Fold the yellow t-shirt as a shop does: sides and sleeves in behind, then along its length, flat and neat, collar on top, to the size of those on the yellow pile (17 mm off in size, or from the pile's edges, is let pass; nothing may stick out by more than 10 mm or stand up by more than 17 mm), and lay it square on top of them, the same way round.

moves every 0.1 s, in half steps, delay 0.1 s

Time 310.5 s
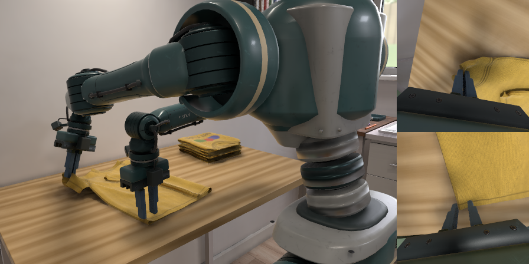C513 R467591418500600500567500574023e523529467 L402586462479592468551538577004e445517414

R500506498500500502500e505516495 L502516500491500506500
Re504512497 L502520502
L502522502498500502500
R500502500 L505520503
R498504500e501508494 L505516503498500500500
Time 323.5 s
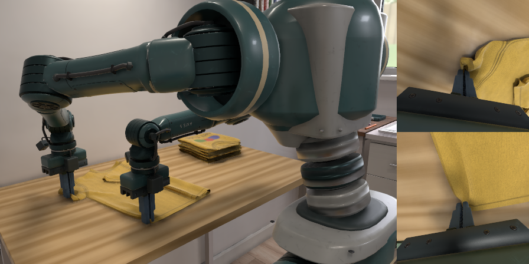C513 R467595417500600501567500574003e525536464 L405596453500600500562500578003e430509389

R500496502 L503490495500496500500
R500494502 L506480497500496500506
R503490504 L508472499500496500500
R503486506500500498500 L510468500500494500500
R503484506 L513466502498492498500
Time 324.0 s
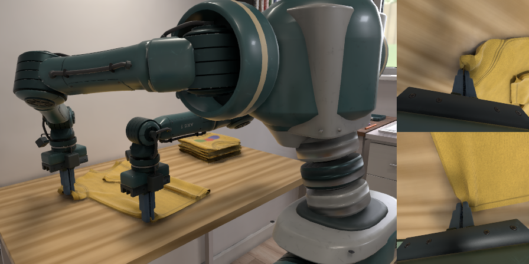C513 R467593418500600500567500574003e526537465 L406592452500600500560500580003e429506386

R505484505 L513466504
R507484507 L514466508500498500500
R508484509 L516468511
R508484509 L521466514500502500500
R508484509 L526468518500504500500
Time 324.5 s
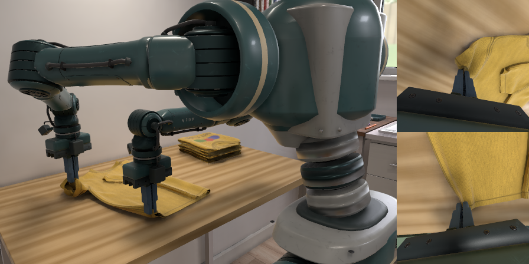C513 R468589419500600500567500574003e526535468 L410583454500600500557500582003e429501386

R510486512 L526468522500504500500e504478511
R510486512 L529472523500504500500
R510488512 L529476527500506500500
R513490514 L530478529500510498500
R515492516 L530480531500510498500
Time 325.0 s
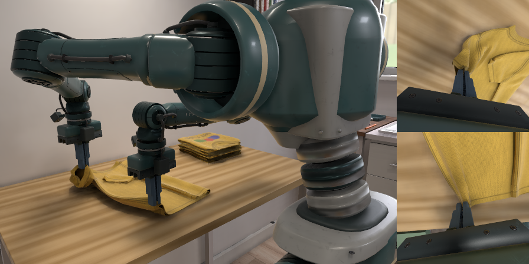C513 R471585422500600500568500574003e528535472 L417575460500600500561500579003e430497390

R513492516 L531482533500510500500
R511494514 L529486533500510500500
R510496512 L524488530500510500500
R508498511 L519494523
R507498507 L513496516500504500500
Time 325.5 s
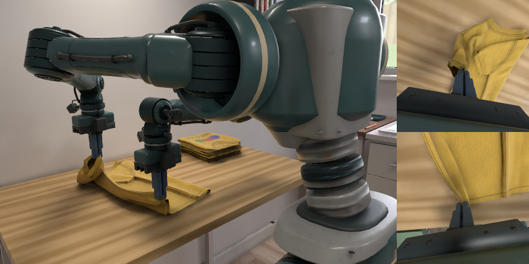C513 R474584426500600500568500574003e530535477 L424571468500600500568500573003e433497396

L508498509
R500500502
hold
hold
hold
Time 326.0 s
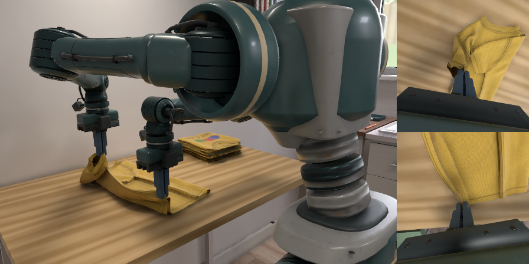C513 R475583427500600500567500574003e530535477 L426571470501600500569500573003e433497397

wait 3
R502500502 L503500504500502502500
R505500505 L508500509500506502500
R507500507 L513502516500508500500e508496519
R510500508 L518502521500510500500
R512502510 L521504525500514500500
R512502512 L521506527500516500500
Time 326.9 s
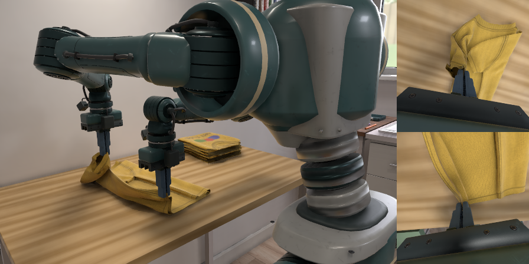C513 R476583428500600500567500574003e532535479 L429571473500600500573500568003e435496401

R512502512 L521508527500516500500
R512502512 L521508527500516500500
R512504512 L521510525500516500500
R512506510 L521510525500518502500
R510508510 L521514525500518502500
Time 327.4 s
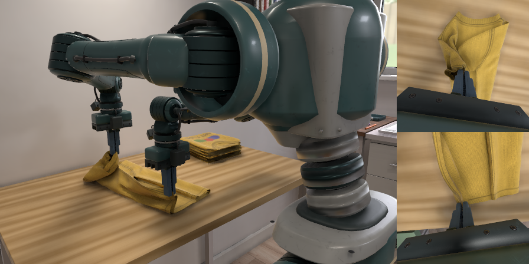C513 R480584432500600500568500574003e535536483 L434574480500600500582500557003e438499408

R510510510 L521518525500518500500
R510514510 L519524523500518500500
R508516511 L516526519500518500500
R508516509 L513526514500516500500
R507514507 L510526510500512500500
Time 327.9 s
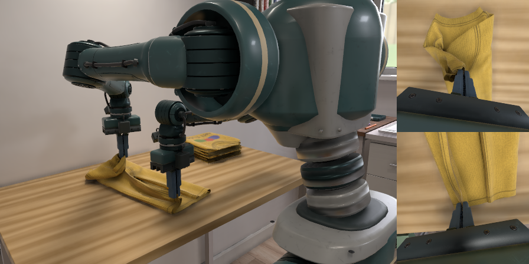C513 R482587434500600500568500574003e538538485 L439579486500600500590500543003e442503414

R505514505 L508524509500510500500
R503514506 L506524509500508500500e510510512
R503514504 L505524505500508500500e508510511
R503510504 L503520504500506500500e507506507
R502508502 L500514502e505506503
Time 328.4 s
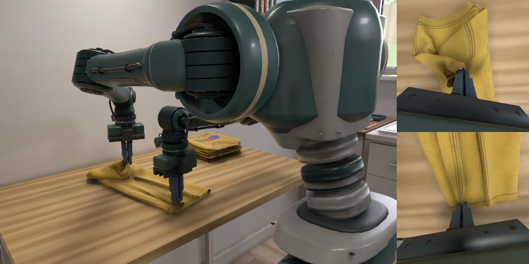C513 R483591436500600500567500574003e539539486 L441585488500600500594500535003e445506416

L500510502500502500500
R500506500 L500508500500502500500
hold
R500500500
hold
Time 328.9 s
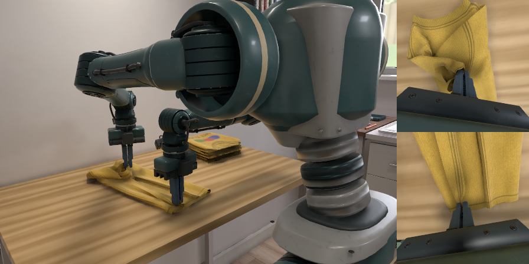C513 R483592436500600500567500574003e539540486 L441587488500600500594500533003e445507417

hold
L501502504500500500528
L503504506
L503504508
L503502508
L503496508
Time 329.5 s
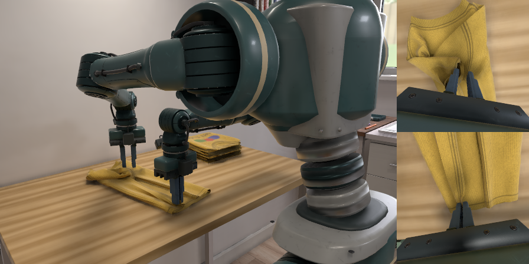C513 R483592436500600500568500574003e539539486 L441588489500600500594500533029e446508418

L503492506
L503486506500498500500
L503484504500496500500
L503480504500494500500
L500476502500490500500
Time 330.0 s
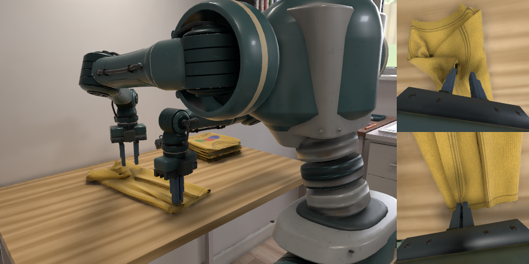C513 R483592436500600500568500574003e539539486 L442585490500600500594500535031e447506419

L498474502500486500500
L496474501500482500500
L492474501500476500500
L490476502500472500500
L488482500500476500500
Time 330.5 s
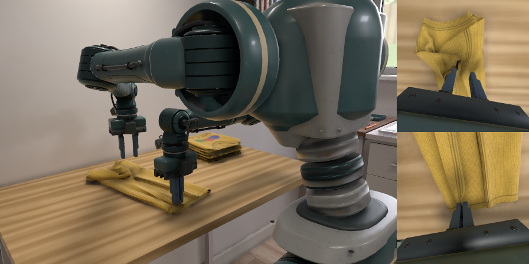C513 R483592436500600500568500574003e539539486 L441578491500600500587500550031e446503418

L490486500500482500500
L494492501500490500500
L498498500
hold
hold
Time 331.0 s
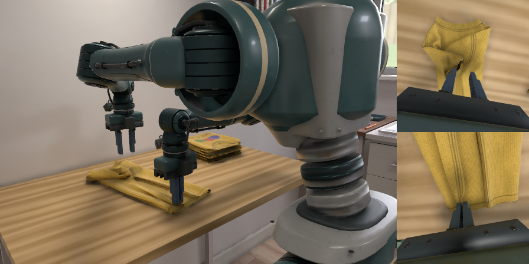C513 R483592436500600500568500574003e539539486 L439576491500600500581500559031e446502418

L498506500500500500496
L496512501
L494518503500502500500
L492520503502504500500
L492522503502504500500
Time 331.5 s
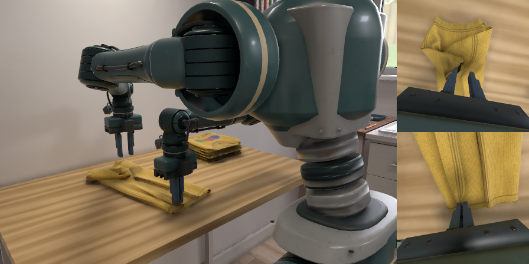C513 R483592436500600500568500574003e539539486 L438579491500600500581500558027e447505419

L490524502500504500500
L492524501
L492522501500504500500
L492518501
L494514503
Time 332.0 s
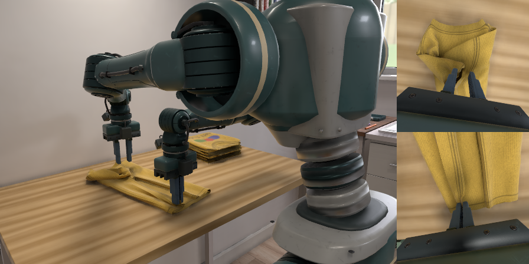C513 R483592436500600500568500574003e539539486 L436585492500600500583500556027e448509420

hold
hold
hold
L498504500
L498508500
L500514500e505502505
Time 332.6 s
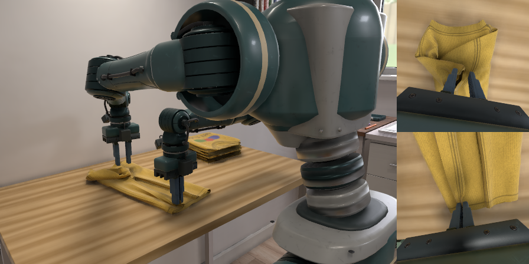C513 R483592436500600500567500574003e539539486 L435586492500600500583500556027e449510421

L500516500
L498516500500502500500
L498518500
L500516500
L500516500
